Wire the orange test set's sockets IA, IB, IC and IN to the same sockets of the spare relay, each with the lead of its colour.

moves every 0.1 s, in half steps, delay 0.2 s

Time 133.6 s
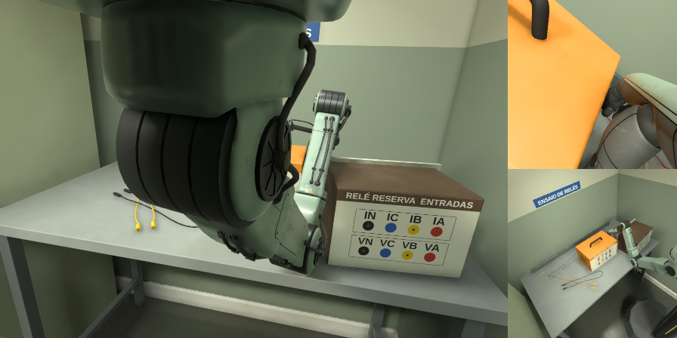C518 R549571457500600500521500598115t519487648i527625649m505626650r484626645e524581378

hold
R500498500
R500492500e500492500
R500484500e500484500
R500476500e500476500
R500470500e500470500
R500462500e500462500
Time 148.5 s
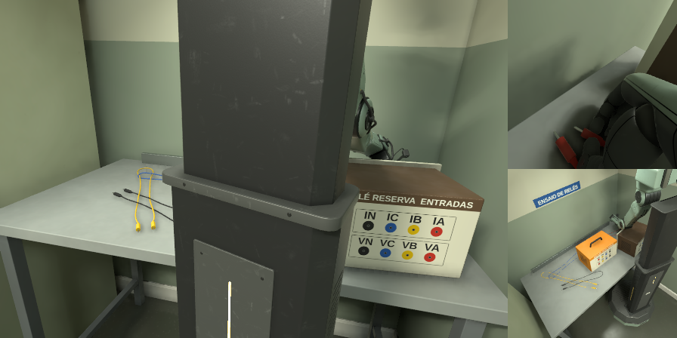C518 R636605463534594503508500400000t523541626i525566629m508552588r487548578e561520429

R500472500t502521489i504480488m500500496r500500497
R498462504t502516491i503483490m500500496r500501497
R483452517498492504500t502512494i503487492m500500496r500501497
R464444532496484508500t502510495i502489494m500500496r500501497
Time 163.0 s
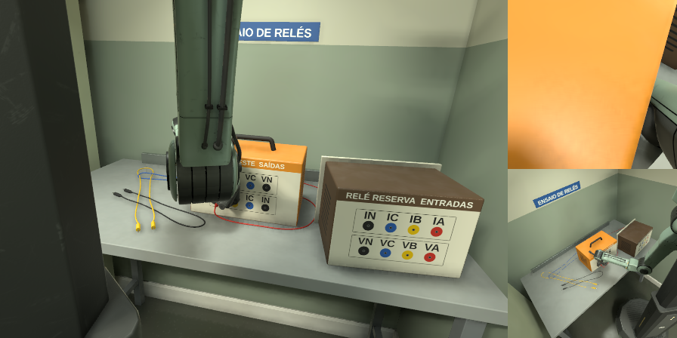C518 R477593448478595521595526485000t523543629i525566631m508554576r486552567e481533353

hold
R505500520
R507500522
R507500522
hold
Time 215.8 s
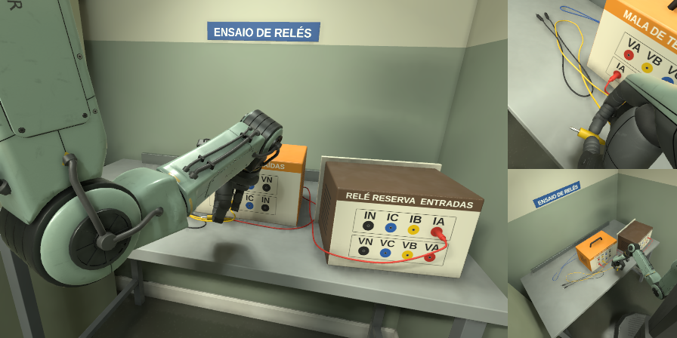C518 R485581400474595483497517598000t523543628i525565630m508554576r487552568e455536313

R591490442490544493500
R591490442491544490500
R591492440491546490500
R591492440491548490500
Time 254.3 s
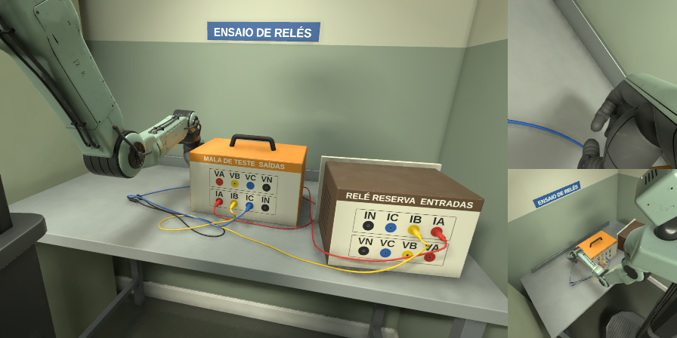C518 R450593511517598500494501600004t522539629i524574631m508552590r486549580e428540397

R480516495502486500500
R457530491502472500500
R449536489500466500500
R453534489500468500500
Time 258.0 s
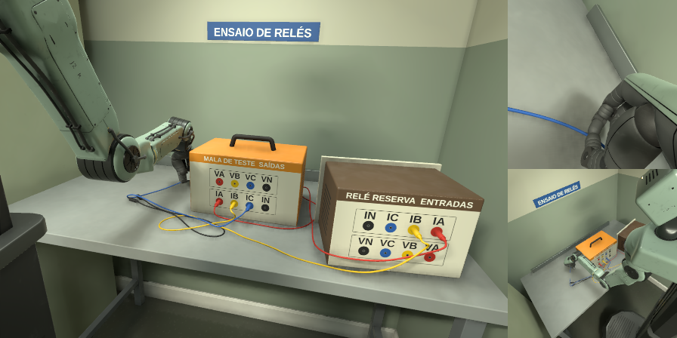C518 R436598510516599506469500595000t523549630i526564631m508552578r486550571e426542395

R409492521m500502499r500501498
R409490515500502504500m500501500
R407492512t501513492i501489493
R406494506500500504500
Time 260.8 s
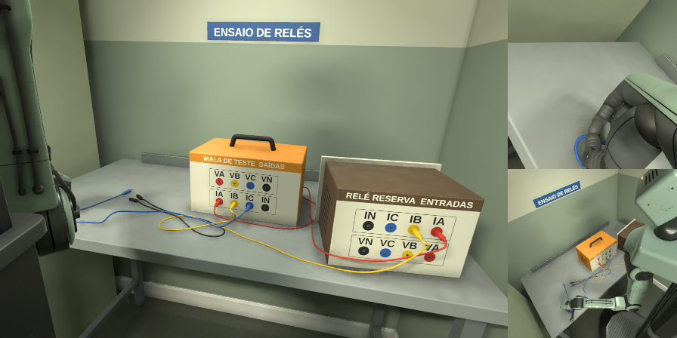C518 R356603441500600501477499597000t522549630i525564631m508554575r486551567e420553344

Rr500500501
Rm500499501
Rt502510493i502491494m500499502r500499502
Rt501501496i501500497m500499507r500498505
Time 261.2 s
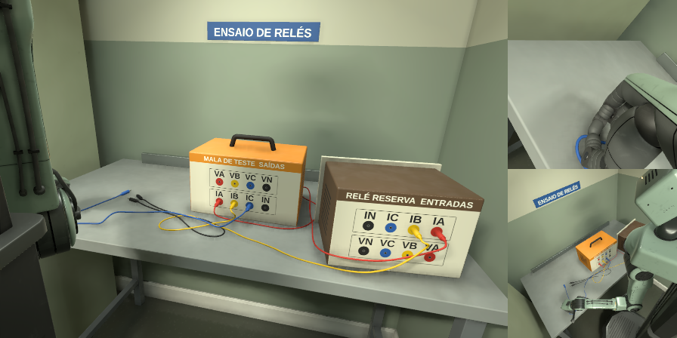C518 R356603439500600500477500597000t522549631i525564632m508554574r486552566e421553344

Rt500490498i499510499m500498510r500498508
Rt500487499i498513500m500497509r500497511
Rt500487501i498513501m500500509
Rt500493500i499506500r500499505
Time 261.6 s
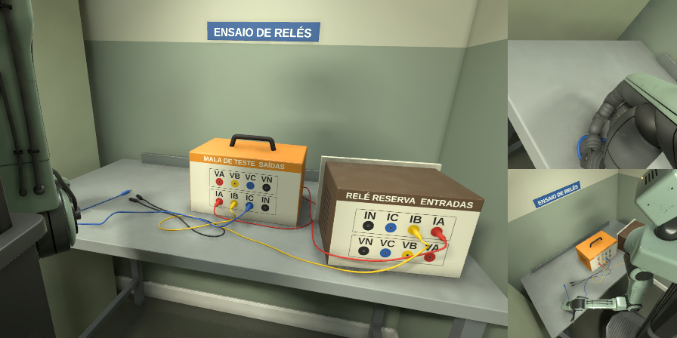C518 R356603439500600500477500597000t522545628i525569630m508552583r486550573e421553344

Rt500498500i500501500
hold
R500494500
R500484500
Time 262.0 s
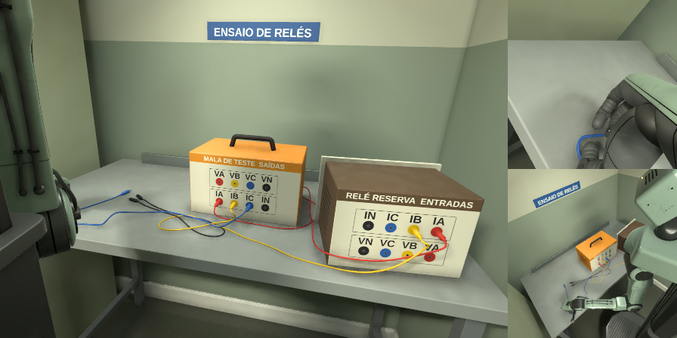C518 R356603439500600500477500597010t522535629i523578631m508552589r486548580e421553344

R500470500
R500458500
R503462510500510500500
R508480530500528500500
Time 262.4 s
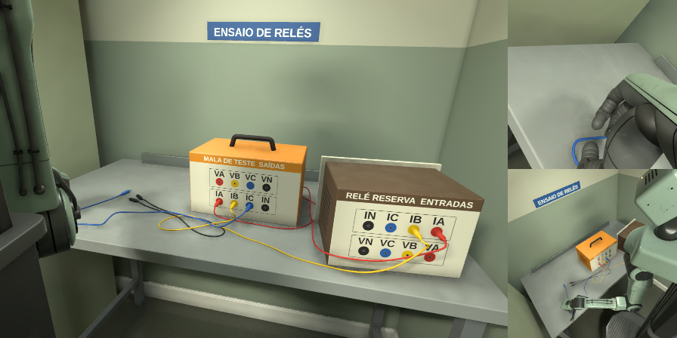C518 R356598439500600500477500597010t522536629i523577631m508552589r486548580e420553344

R513494545500542502500
R517498551500548504500
R521498551502552504500
R525498547506554504500
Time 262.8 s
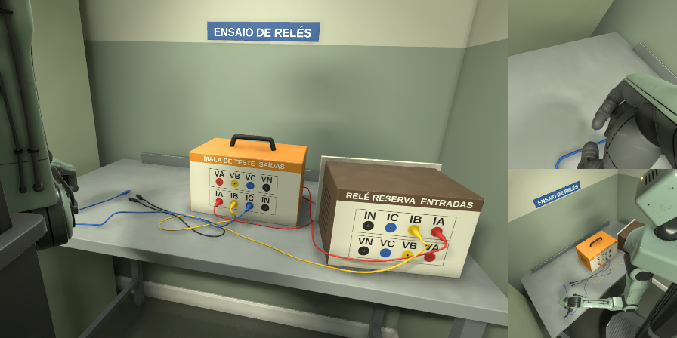C518 R358594446498600500501500600010t522536629i523577631m508552589r486548580e417554349

R526498540508552506500
R528500536510552507500
R530502536512552507500
R530500534512552507500
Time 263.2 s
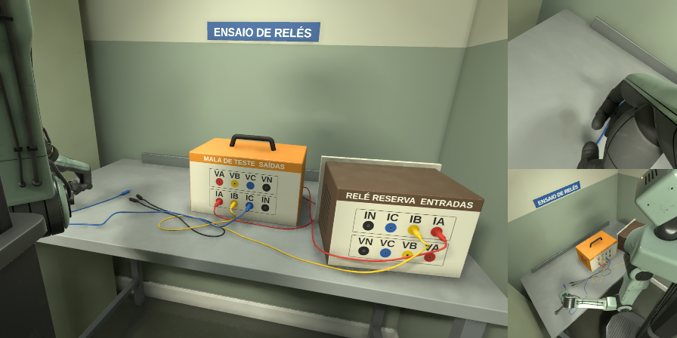C518 R363594456494600506540497592010t522536629i523577631m508552589r486548580e411553356

R532500532510552507500
R532502532512552507500
R530502532512552507500
R530502532512552507500
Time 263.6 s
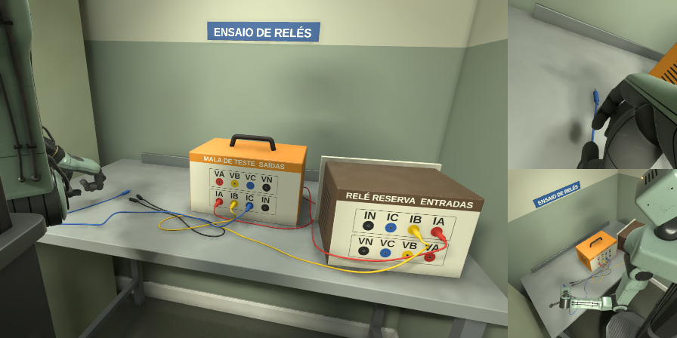C518 R370594464493598518573493568010t522536629i523577631m508552589r486548580e407552361

R530500532512552507500
R530500530512552507500
R530502530512550507500
R530502530512550507500
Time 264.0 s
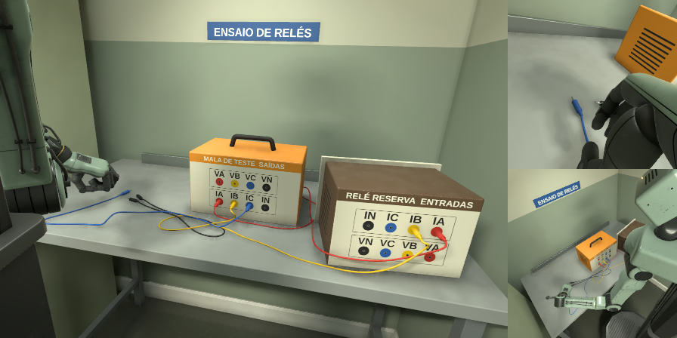C518 R378594473497595531596494528010t522536629i523577631m508552589r486548580e401549372

R528500528512548507500
R524498525510542505500
R519498519508534504500
R515500513506524504500
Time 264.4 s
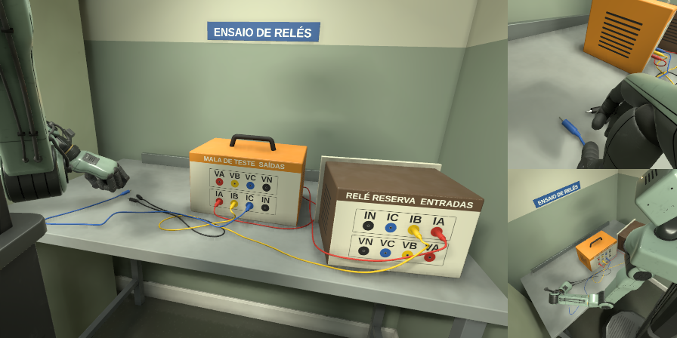C518 R384594479504592539600498496010t522536629i523577631m508552589r486548580e397546379

R508500508504514502500
hold
R502500500500502500500
R500500500
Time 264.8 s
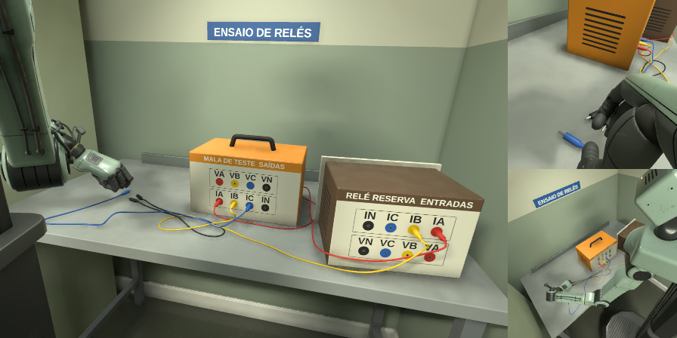C518 R387594481508590542598500480010t522536629i523577631m508552589r486548580e395544386

hold
R502506508500504500500
R507518518500516500500
R508526526500524500500
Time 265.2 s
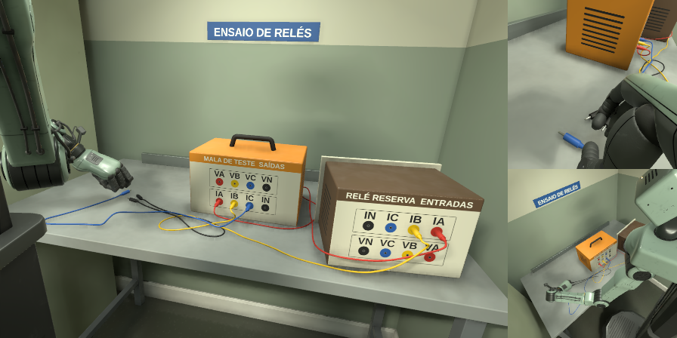C518 R387595482509590542598500478010t522536629i523577631m508552589r486548580e394543387

R508528530498526500500
R507526522498520500500
R505524510
R502524500
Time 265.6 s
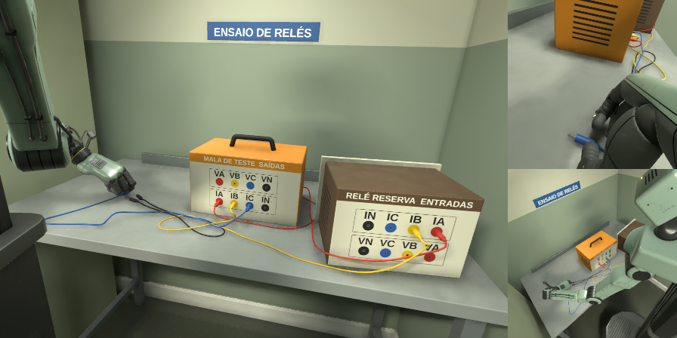C518 R389600487516591539593500463010t522536629i523577631m508552589r486548580e391537396

R500518498
R500510498
R500506500
hold
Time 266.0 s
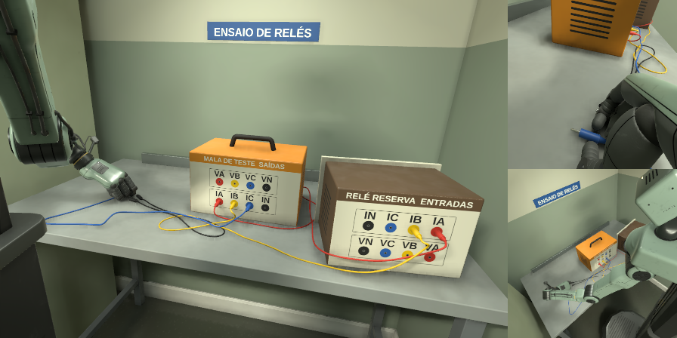C518 R390604487517591539592500461010t522536628i523577631m508552589r486548580e389535400

hold
Rt499503501i500497500
Rt500504500i501495500
hold
Ri500495500
Ri500495500
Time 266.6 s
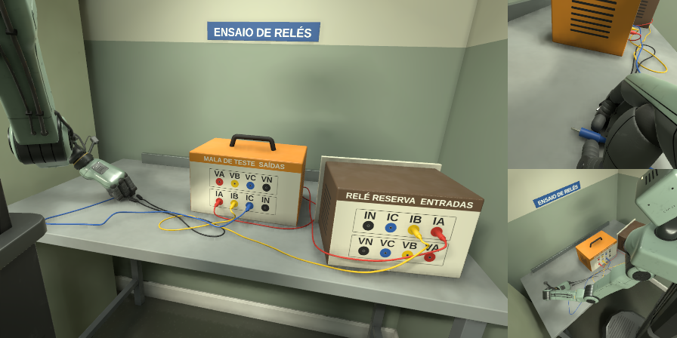C518 R389604488516591539592500461005t523539628i524573630m508552589r486548580e389535400

Rt499501501
Rt499502501i500496501
Rt499503501i500496501
Rt499499500i500499500
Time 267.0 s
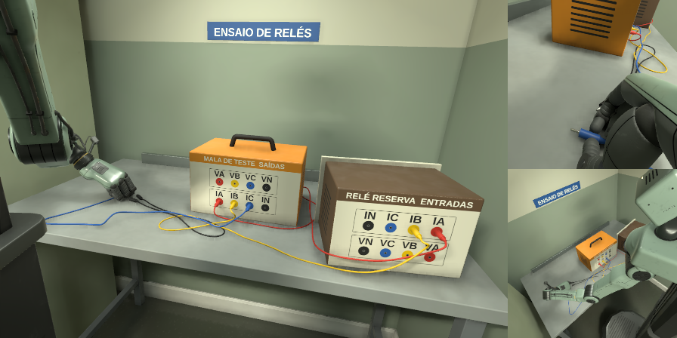C518 R390605488516591539592500461001t523540628i524569630m508552589r486548580e389535400

Rt501508496i502492495m500500498r500500498
Rt502518490i504484488m500499496r500500496
Rt503524486i505479484
R500498500t503523487i505480486m500500496r500500496
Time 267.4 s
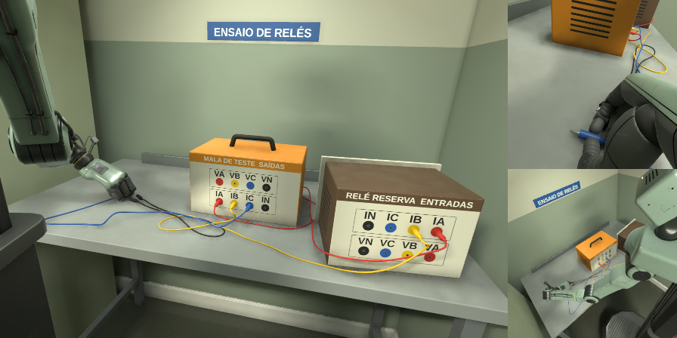C518 R390605488516591539592500461000t523542628i525566630m508553588r486549579e389535400

R502490498t503524487i505478486m500500496r500500497
R502478500t503522488i505480487m500500496r500500497
R500466500t502518490i504483489m500500496r500501497
R507464488500498500500t501514493i503486492m500500496r500501497
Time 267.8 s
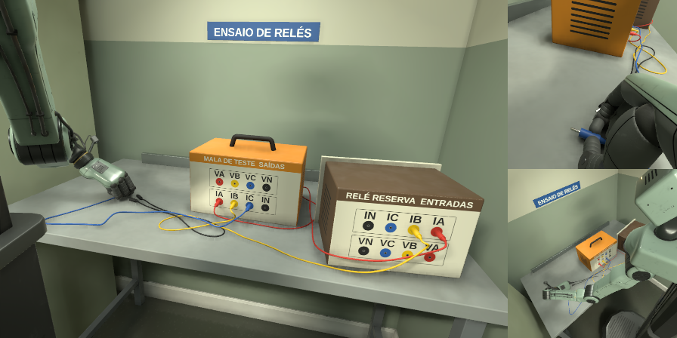C518 R390603487516591539592500461000t523543628i525566630m508552583r486549574e390535400

R520470465500494498500t501510495i502490494m500500496r500501497
R531474448498492498500t502513493i503487492m500500496r500501497
R536472440498490500500t502516491i503485490m500501497r500501497
R538470438498488500500t502519489i504482488
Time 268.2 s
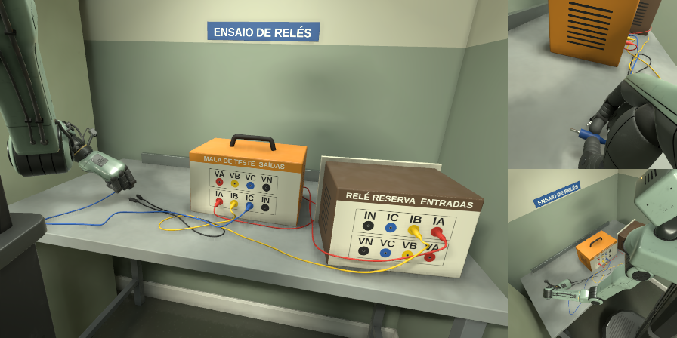C518 R393595481515591539594499465000t523543628i525566630m508552578r486550570e395541390

R542470435498486500500t503521487i505480486m500502499r500501498
R546466435498486500500t503524485i504478484r500501499
R554462433498486502500t504523486
R564460434496484502500
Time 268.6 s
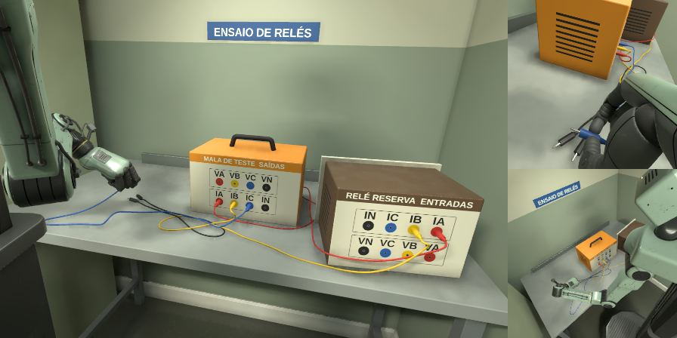C518 R402588467510592539597500475000t523543628i525566630m508554576r486551567e404549373

R573460440492486500500
R581462447488488501500
R588466457488490501500
R594472464486494499500
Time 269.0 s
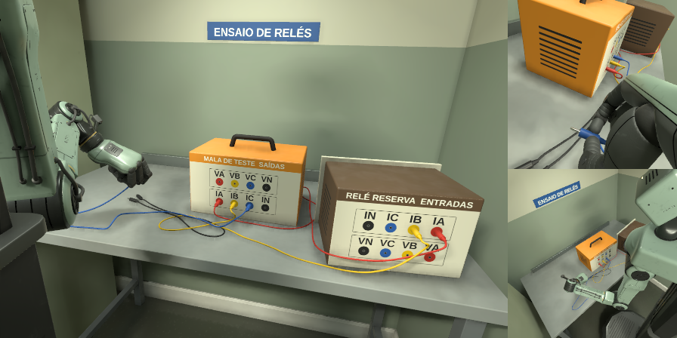C518 R415580455504593536599501484000t523543628i525566630m508554576r486551567e412553361

R598478466484498499500
R598480468484500501500
R600482470486500503500
R598484468486502503500
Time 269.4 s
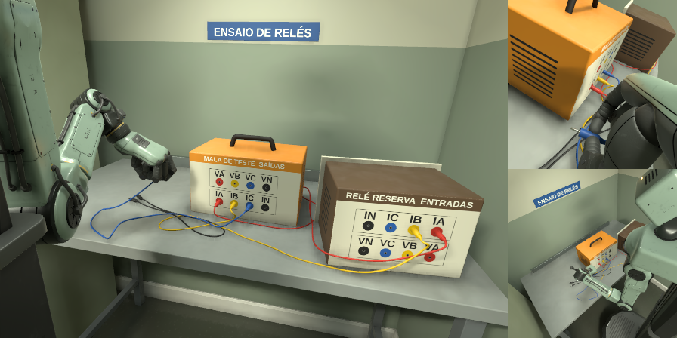C518 R435574446501597525599502489000t523543628i525566630m508554576r486551567e416553353

R598484462488504501500
R596482458490504503500
R593484454490504503500
R593486452490506503500
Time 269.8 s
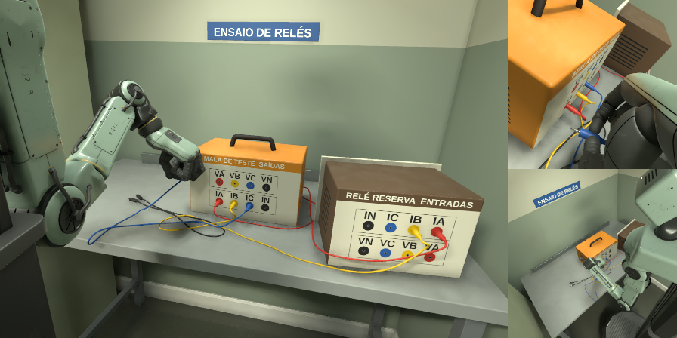C518 R457571438498599516599504488000t523543628i525566630m508554576r486551567e418553353

R591486448492506502500
R589486445494504500500
R587488441496504500500
R584490439496504500500
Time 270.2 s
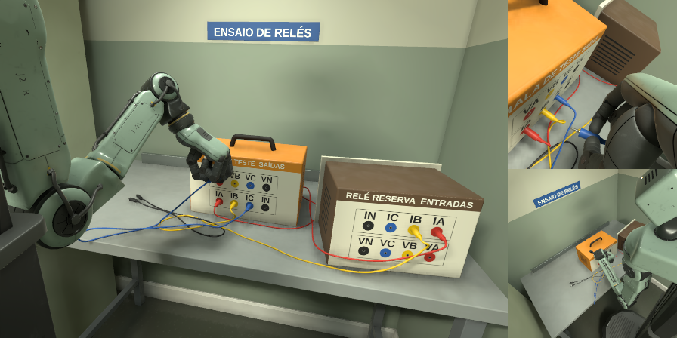C518 R476567426495599510598507484000t523543628i525566630m508554576r486551567e419553353

R584494437496504500500
R584496435498504498500
R582496433498504496500
R580496433500504496500
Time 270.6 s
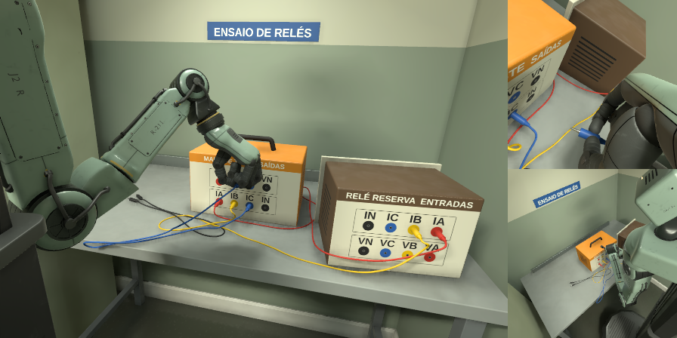C518 R495565413493599508598508482000t523543628i525566630m508554576r486551567e422553354

R582500433500504496500
R582502431500502494500
R582504433502502492500
R582506435502502492500
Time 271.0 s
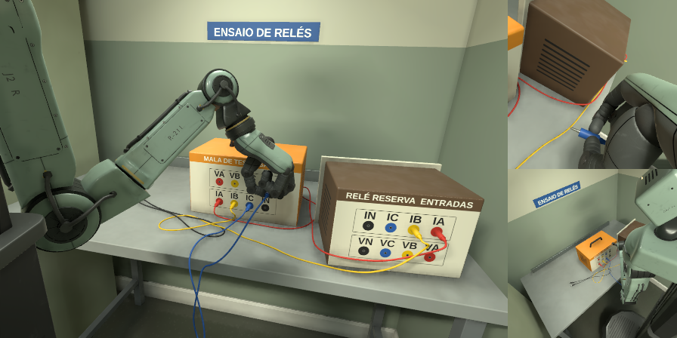C518 R512565398495599509598507480000t523543628i525566630m508554576r486551567e425553353

R584510437502502492500
R587512441503500490500
R589514445507498488500
R593516452509496485500
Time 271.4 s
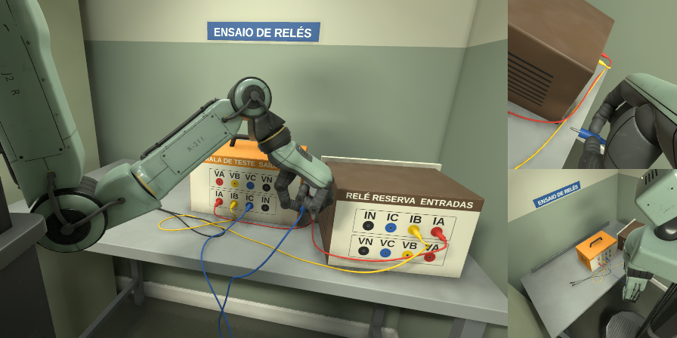C518 R530567383500599511598503479000t523543628i525566630m508554576r486551567e430553353

R596520462509496483500
R596522470511496479500
R597522478515496479500
R599522486517496477500
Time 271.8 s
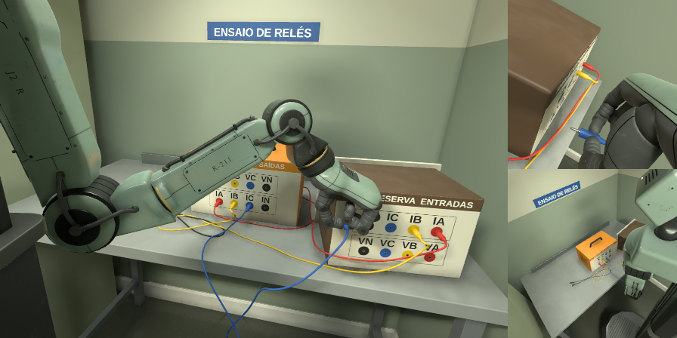C518 R551570374509598517598494483000t523543628i525566630m508554576r486551567e437552351

R598524490515496477500
R586522493515498479500
R564516498513500481500
R529510514
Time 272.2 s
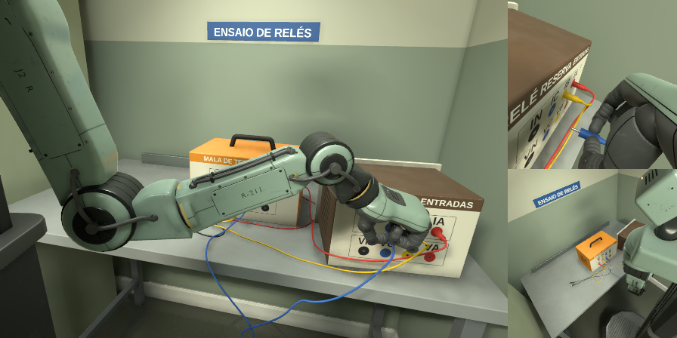C518 R573575371522593529597481485000t523543628i525566630m508554576r486551567e445550350

R500504530
R490502535t504523486i504479485
R494502526t504519489i504482488m500500499r500501499
Rt503515492i502486492m500501498r500501498
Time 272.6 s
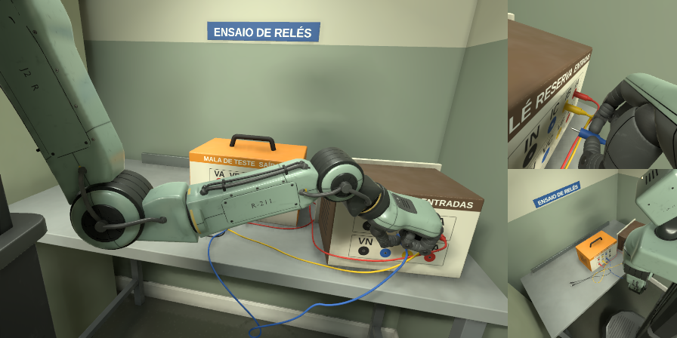C518 R578577375528590532596476484000t523543628i525566630m508554576r486551567e448549350

R500500502t503511494i502490494
Rt502510495i502490495r499500500
Ri500490494m500499501r500500501
hold
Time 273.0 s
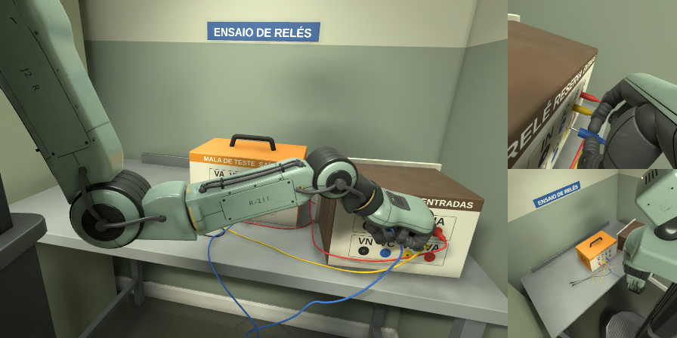C518 R577577377528590532596476484000t524543628i526566630m508555574r486552565e448549351

hold
hold
hold
hold
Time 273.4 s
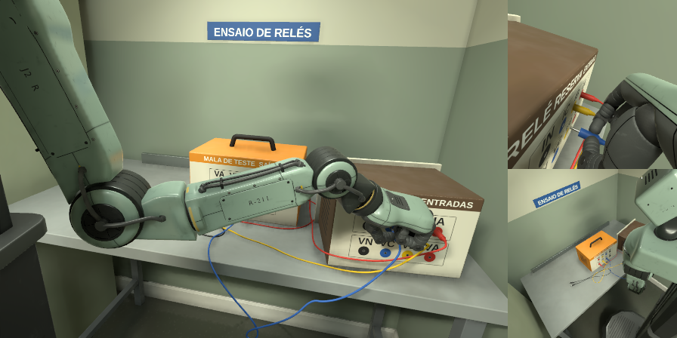C518 R577577377528590532596476484000t524543628i525566630m508554575r486552566e448549351

hold
hold
hold
hold
R500500500
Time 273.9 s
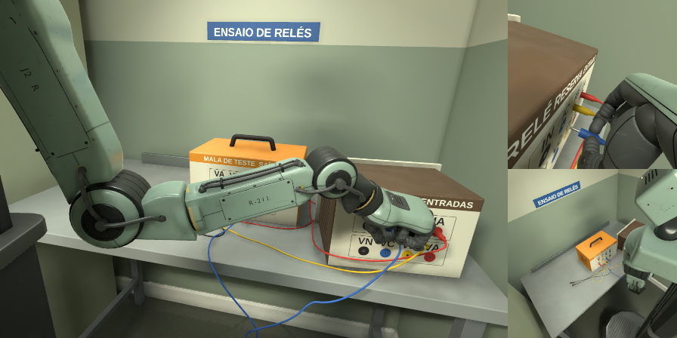C518 R577577377528590532596476484000t524543628i525566630m508554575r486552566e448549351

R500500500498496500500
R502498502496490500500
R504498502496490500500
R502498500498494500500
hold
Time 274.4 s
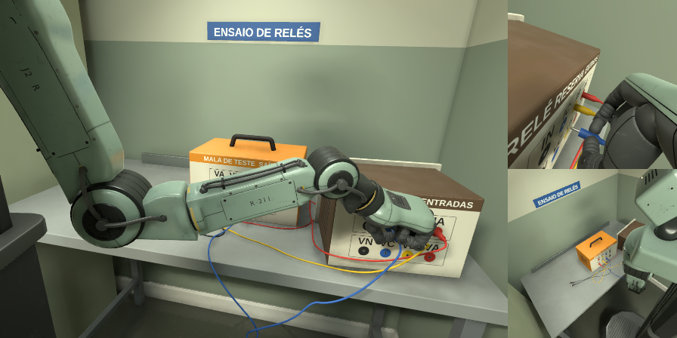C518 R578577378527591532596476488000t524543628i525566630m508554575r486552566e448549351

hold
hold
R500502502496504500500
R500502506492506502500
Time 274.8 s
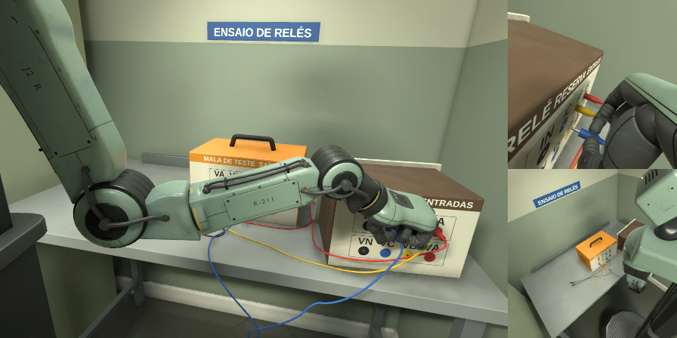C518 R578577378526591532597476491000t524543628i525566630m508554575r486552566e449548350

R501500512494504502500
R501498514
R501500510
R500500508
